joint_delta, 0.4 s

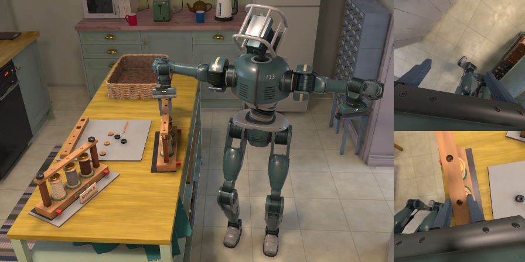R joints 91 98 -68 124 -80 89 9, 348 -399 217, 31 11 -94, 32 -95 -1, 31. L joints 117 97 -90 120 -79 115 -126, 289 441 219, 0 1 -100, 48 -87 -1, 110. Torso joints 412. Base. Camera 1982 285 1179, -81 -26 -52, -29 96 -3

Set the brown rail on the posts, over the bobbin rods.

R497498498498496496499491 B500500500
